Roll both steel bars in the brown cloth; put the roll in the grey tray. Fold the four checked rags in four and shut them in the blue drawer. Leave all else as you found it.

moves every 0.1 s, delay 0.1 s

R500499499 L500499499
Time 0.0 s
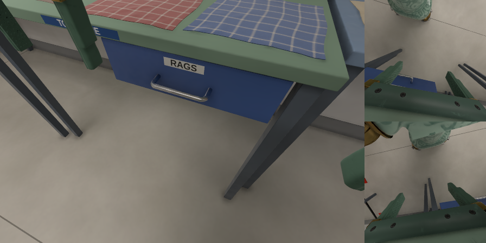C552 R546531256500600500406500535110e612498238 L460534304500600500407500536110e395509300 E521552

R500498499 L500498499
R499496499e499496499 L500495499e499495498
R499492498e499492497 L499491498e498491495
R499487498501500500500e498488494 L499487498501500500500e498486494
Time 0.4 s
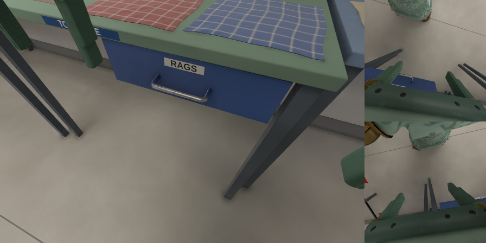C552 R546531256500600500406500535110e612499238 L460534304500600500407500536110e395510300 E521552

R500484498e498485493 L500485498e498483493
R500481499e497481491 L500481499e498479492
R500478498e496478489 L499477498e498476491
R500475499e495476489 L499474499e499474490
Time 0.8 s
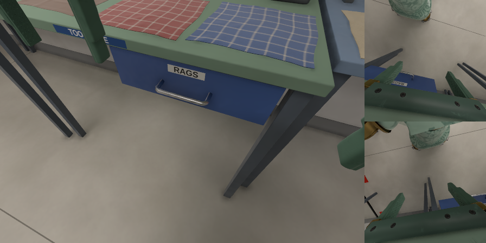C552 R547531260500600500407499535110e612500240 L462534308500600500407500536110e396510302 E521552

R500473499e495475489 L500473499e500473490
R499477499501500499500e495476490 L500476499e499475491
R499478499e496477490 L500478499e499476491
R500480499e496479491 L499480499501500499500e499478492
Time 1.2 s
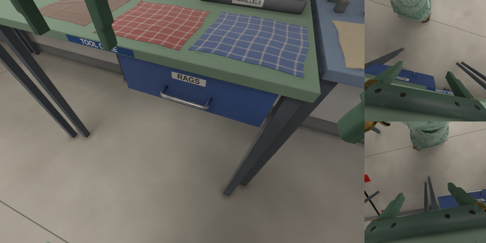C552 R549530265500600501406500535110e612499240 L464532313500600500407500536110e398508303 E521552

R500480499e497479490 L500479499e499478492
R500481500e497479491 L500480500e500478493
R500479500e496478491 L500480499e500477493
R500478499e496477490 L500478499e500475492
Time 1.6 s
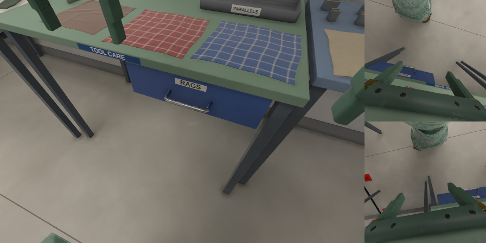C552 R551531270500600501406500535110e613499241 L466533318500600501407500536110e400507304 E521552

R500479499e496477491 L499478499e500475492
R500478499e496477491 L499478500e500474491
R500477499e495476491 L500477500e501472490
R500480499e496478492 L500479499e501474491
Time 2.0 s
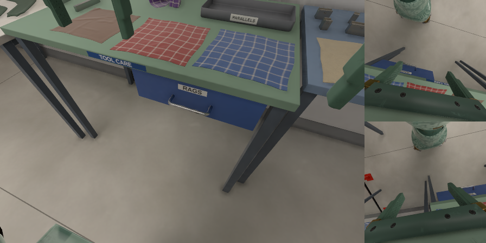C552 R553531275500600501406500535110e613499242 L467534323500600501407500536110e402506306 E521552

R500479500e496478492 L500479499e500473490
R500479500e495478492 L500479500e500472490
R500479500e496478493 L500479500e501471490
R500480500e496478493 L500480499500500500500e501470489
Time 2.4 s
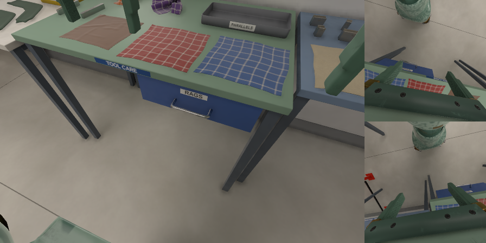C552 R555531279500600501406500535110e613498243 L469534327500600501407500536110e404504306 E521552

R500478499e495477493 L500478499e501468488
R500479499e496477493 L500478499e501468488
R500478499e496477493 L500478500e502466487
R500478500e495476493 L500477500e502464485
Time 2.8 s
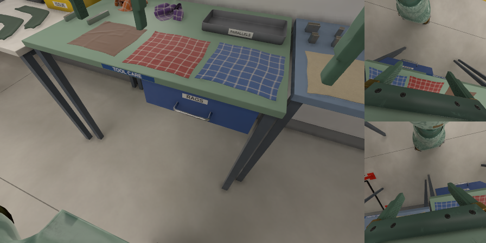C552 R557532284500600501406500535110e613498245 L471535332500600501407500536110e406500306 E521552

R500479500e495477494 L499476498e500468487
R500478500500500500500e495476494 L498472495502500499500e498471487
R500479500e496478494 L497472494e496474489
R500478499e496477494 L497470492503500499500e496475489
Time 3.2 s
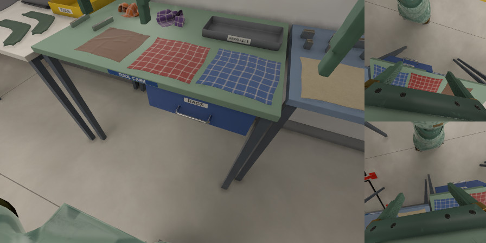C552 R558532288500600501406500535110e612498246 L472533335501600502407500536110e407495304 E521552

R500479499e496477494 L497471492e496476490
R500479500e496478495 L497471492502500499500e496476490
R500479500e496478496 L497472493502500499500e496476491
R500479500e496477495 L497472493502500499500e496475491
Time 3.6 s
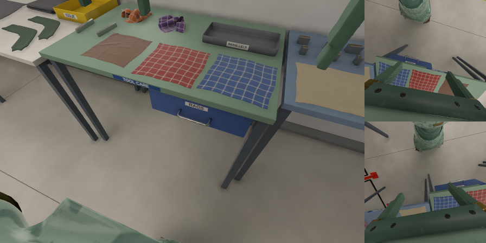C552 R560533292500600501406500535110e612498247 L472530336502600505407500536110e407494304 E521552

R500477500500500500500e495475495 L497470492502500500500e497474490
R500478500e495476495 L497471493502500500500e497475491
R501480500e496478496 L498474494502500499500e497477492
R501483500e498481497 L499478495e497479494
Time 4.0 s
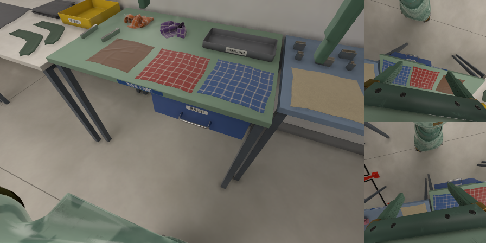C552 R561533296500600500406500535110e612497249 L472528336503600508407500536110e407493303 E521552

R500486500e498483498 L499482496501500500500e497481495
R500490500500500500500e498487498 L499486497501500500500e498486497
R500494500e498492499 L499491498e498493498
R500497501 Le499498499
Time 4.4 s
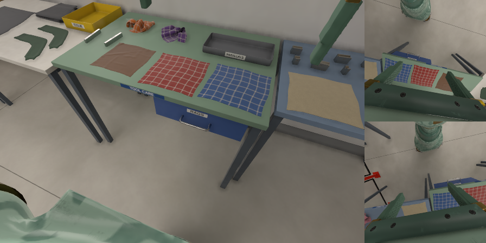C552 R562535298500600500406500535110e612497250 L473528337503599509407500536110e407492304 E521552

hold
hold
hold
E498498
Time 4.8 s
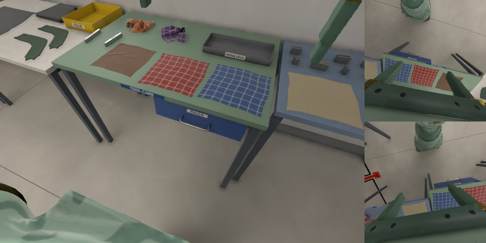C552 R562535299500600500406500535110e611496250 L473528337503599509407500536110e407492303 E521552

R500499499 E481485
E454463
E429443
E422437
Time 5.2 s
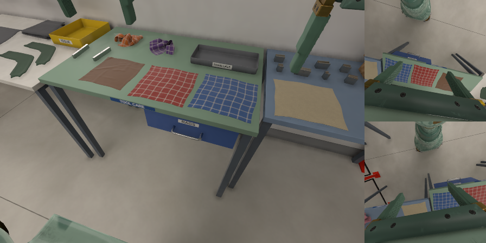C547 R555537304500600500403500525110e609498260 L462530332502599510403500526110e400494292 E515547

E438450
hold
hold
hold
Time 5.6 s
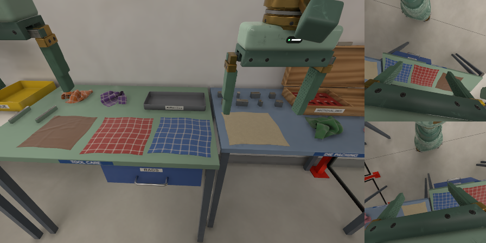C535 R535541312500600500400500501110e599502284 L438534318500599510400500502110e388498263 E500536

hold
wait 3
E500510
E500535
E500569
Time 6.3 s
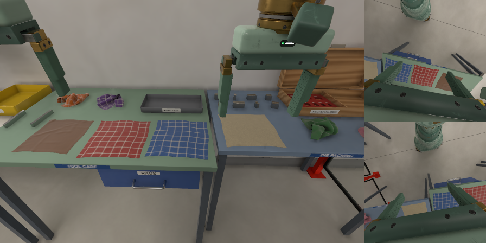C535 R534541313500600500400500500110e598502284 L437534317500599510400500501110e388498262 E500535

E500597
E500608
E500598
E500568
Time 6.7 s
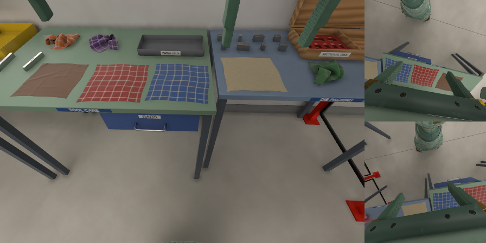C555 R534534316500600500400500500110e598495288 L437527321500599510400500500110e388491265 E500555

hold
hold
hold
hold
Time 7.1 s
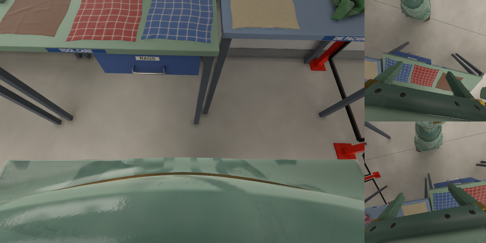C568 R534531320500600500400500500110e598492292 L437523324500599510400500500110e388487269 E500568

hold
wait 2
B501501500
B502504500
B504507500
